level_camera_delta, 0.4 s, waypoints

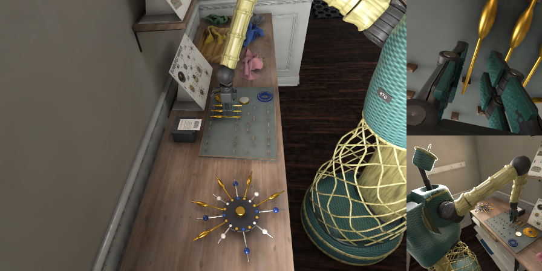R 17 900 984, 0 100 0, 16 0 99, 27. Camera 966, -9 73 67, 99 13 0

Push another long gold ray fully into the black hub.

R499535500500500500500
